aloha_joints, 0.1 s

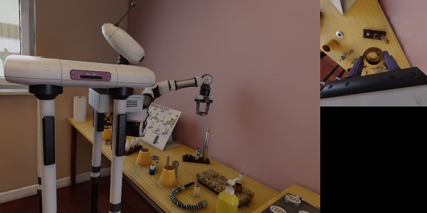R joints -53 113 78 79 69 105 73, 778 93 357, 0 0 -100, 97 -24 0, 57. Torso joints 667. Base. Camera -178 -944 637, 51 84 -19, 86 -50 9
[-0.927, 1.965, 1.360, 1.381, 1.212, 1.836, 1.268, 0.52, 0.667, 0.000, 0.000, 0.000]

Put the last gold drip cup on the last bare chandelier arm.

[-0.929, 1.965, 1.359, 1.381, 1.211, 1.836, 1.269, 0.50, 0.667, 0.006, 0.026, 0.067]
